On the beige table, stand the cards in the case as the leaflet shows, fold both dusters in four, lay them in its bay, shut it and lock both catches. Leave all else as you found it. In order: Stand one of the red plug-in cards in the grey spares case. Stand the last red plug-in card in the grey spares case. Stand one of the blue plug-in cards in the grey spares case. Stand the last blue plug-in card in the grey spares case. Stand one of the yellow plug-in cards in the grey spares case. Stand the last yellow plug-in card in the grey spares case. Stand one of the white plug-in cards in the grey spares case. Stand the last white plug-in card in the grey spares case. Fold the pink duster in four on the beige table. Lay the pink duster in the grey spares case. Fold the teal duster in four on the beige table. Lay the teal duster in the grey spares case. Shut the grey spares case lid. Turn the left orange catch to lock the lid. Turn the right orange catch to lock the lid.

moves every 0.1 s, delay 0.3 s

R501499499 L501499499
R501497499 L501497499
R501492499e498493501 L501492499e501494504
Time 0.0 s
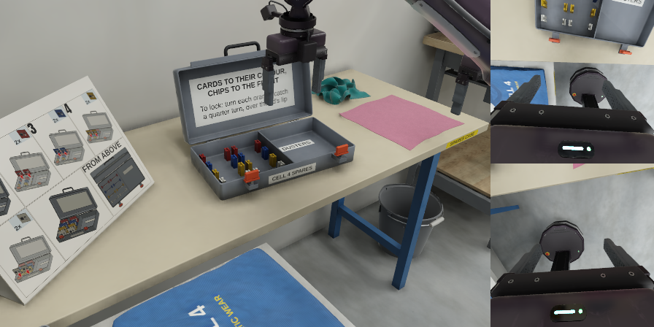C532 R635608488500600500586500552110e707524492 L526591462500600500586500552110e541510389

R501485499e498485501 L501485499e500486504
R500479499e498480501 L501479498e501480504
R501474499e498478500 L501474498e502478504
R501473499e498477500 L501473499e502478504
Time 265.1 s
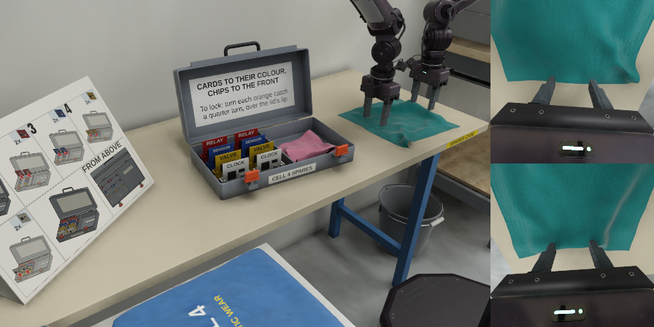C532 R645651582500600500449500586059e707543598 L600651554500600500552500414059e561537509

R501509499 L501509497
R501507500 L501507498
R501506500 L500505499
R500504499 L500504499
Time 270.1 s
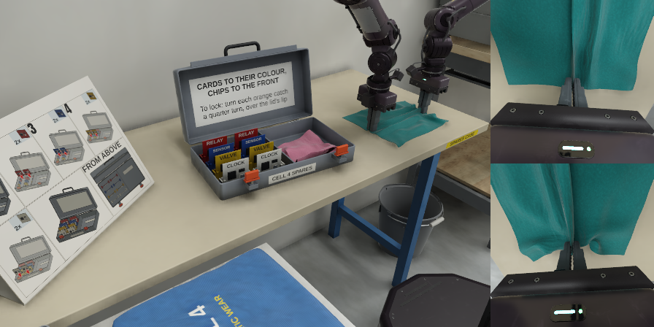C532 R647656583499600500449500586003e708545598 L598656553501600500551499414003e561540508

R501487500 L499487500
R500485501 L500486499500500501500
R501485501 L500485500e499490502
R501485501 L499485501
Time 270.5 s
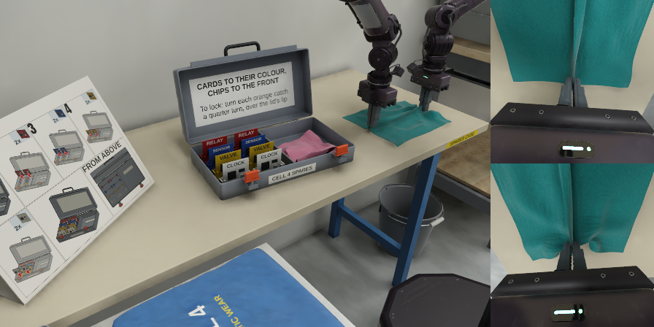C532 R647652583500600500449500586003e709543598 L598652553500600500551499414003e560538507

R500485501 L499485501
R500485502e498491502 L499485501
R499485503501500501500e498490502 L498485502
R498485504 L497485504502500501500
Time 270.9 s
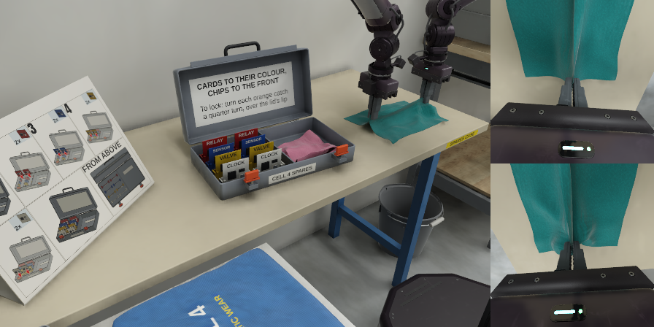C532 R647646583500600500449500586003e710540599 L598646554500600500551500414003e559534507

R498485506502500501500 L497485505
R497484506503500501500 L496485506502500502500
R496485507503500501500 L495485507503500502500
R496485509503500501500 L495485508503500502500
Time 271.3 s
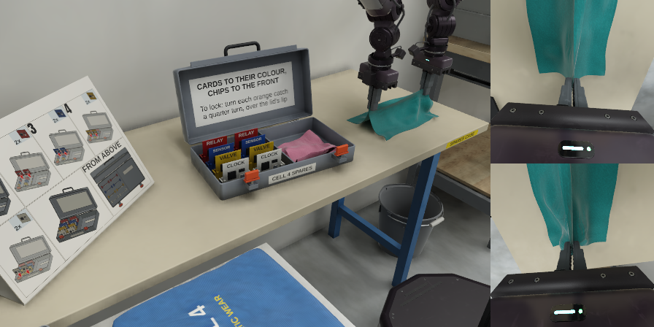C532 R646639585498600502449498586003e711536600 L597639556499600502551502414003e557531506

R496485508502500502500 L495485508502500502500
R496485508502500502500 L495485507502500502500
R496485508503500501500 L496485507503500502500
R496485508503500501500 L495485508503499502500e500491501
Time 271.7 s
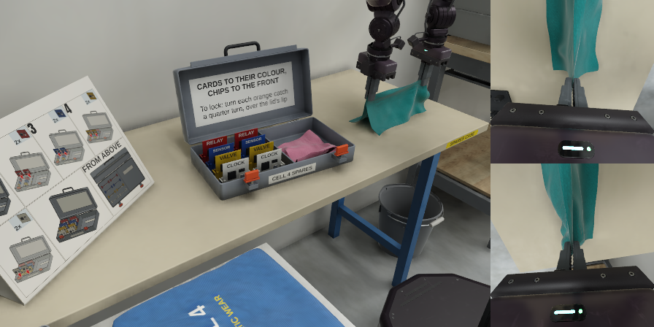C532 R644633589496600505449493586003e711532601 L594633560497600506551507414003e557527505

R496485508503500501500 L495485507502499502500e500490502
R496486507503500501500 L496486507502500502500e501491503
R497489506502500501500 L497489506
R499491504501500501500 L498491504501500501500
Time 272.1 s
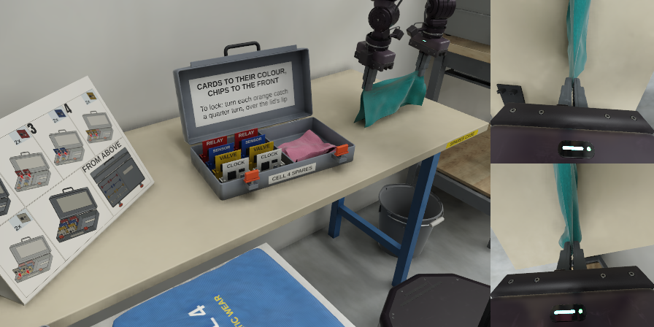C532 R641626593494599509449489585003e712529601 L592626563494599510552511415003e556523504

R500495502 L499495502
hold
hold
hold
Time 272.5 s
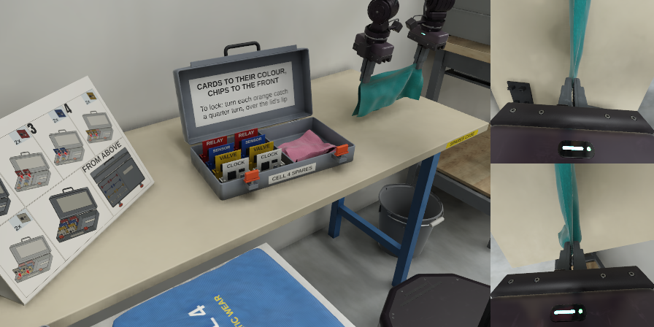C532 R640622595493599511449487585003e712527602 L591622566493599511551513415003e556521504

hold
hold
hold
hold
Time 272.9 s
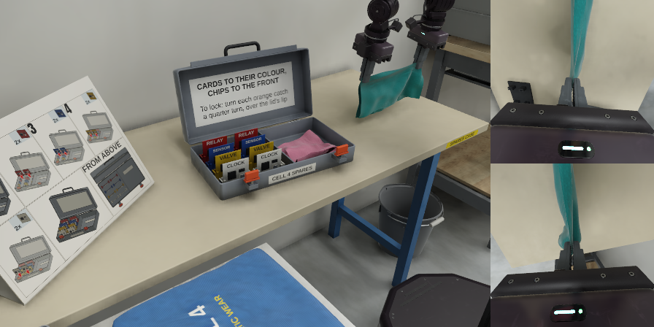C532 R640622595493599511449487585003e712527602 L591623566493599511551513415003e556521504

hold
hold
hold
hold
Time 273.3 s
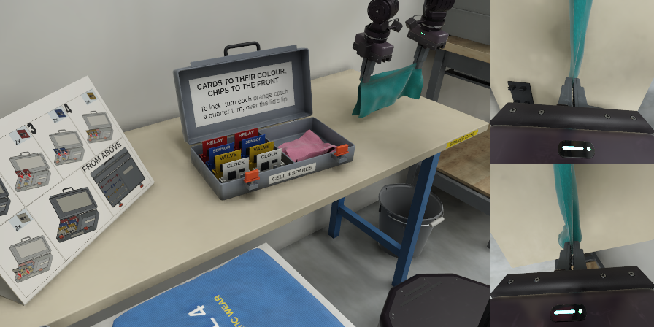C532 R640623595493599511449487585003e712527602 L591623566493599511551513415003e556521504

hold
hold
hold
hold
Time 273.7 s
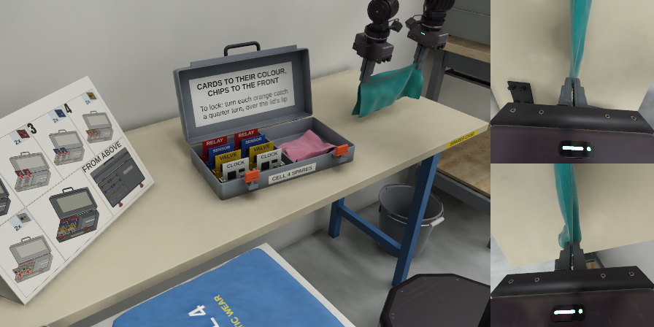C532 R640623595493599511449487585003e712527602 L591623566493599511551513415003e556521504

hold
hold
hold
hold
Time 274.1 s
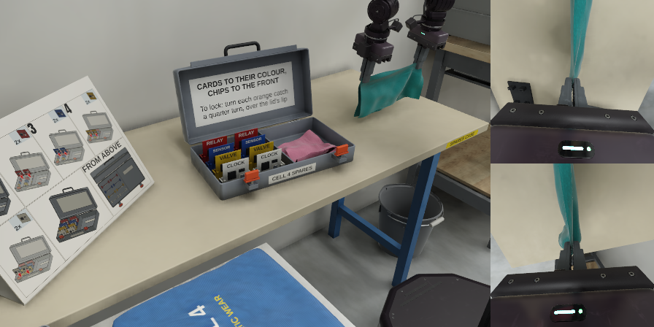C532 R640623595493599511449487585003e712527602 L591623566493599511551513415003e556521504

hold
hold
hold
hold
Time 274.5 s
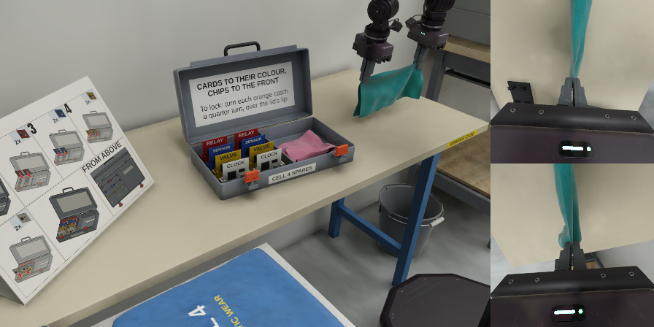C532 R640623595493599511449487585003e712527602 L591623566493599511551513415003e556521504

hold
hold
Le499507499
Le497517494
